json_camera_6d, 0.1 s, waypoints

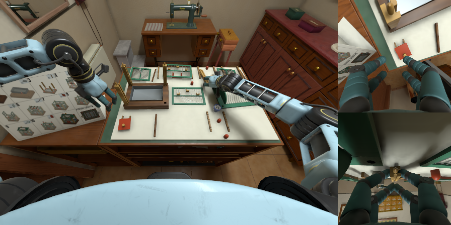R 249 -206 724, -17 -32 93, -98 18 -11, 12, tips 18 -13 130, 19 15 131, -19 3 130, -19 -6 130. L -259 -37 461, 0 54 84, 93 31 -20, 34, tips 19 25 131, 19 -25 131, -19 -25 131, -19 25 131. Base. Head 0 57. Camera 538, 0 -54 -84
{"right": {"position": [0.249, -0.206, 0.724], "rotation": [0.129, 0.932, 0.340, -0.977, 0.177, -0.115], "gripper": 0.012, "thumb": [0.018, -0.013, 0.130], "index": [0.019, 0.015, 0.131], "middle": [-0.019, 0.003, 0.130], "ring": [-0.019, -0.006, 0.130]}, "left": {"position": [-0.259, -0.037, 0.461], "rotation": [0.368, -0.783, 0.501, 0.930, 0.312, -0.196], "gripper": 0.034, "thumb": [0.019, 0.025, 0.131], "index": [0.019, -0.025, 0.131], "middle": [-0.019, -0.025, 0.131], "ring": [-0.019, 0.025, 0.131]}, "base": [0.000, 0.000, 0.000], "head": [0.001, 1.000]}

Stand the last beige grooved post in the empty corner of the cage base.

{"right": {"position": [0.249, -0.211, 0.717], "rotation": [0.122, 0.933, 0.338, -0.979, 0.168, -0.112], "gripper": 0.000, "thumb": [0.018, 0.001, 0.124], "index": [0.019, -0.009, 0.119], "middle": [-0.019, -0.019, 0.116], "ring": [-0.019, 0.016, 0.117]}, "left": {"position": [-0.259, -0.037, 0.460], "rotation": [0.372, -0.783, 0.499, 0.928, 0.316, -0.196], "gripper": 0.034, "thumb": [0.019, 0.025, 0.131], "index": [0.019, -0.026, 0.131], "middle": [-0.019, -0.025, 0.131], "ring": [-0.019, 0.026, 0.131]}, "base": [0.000, 0.000, 0.000], "head": [0.003, 1.000]}
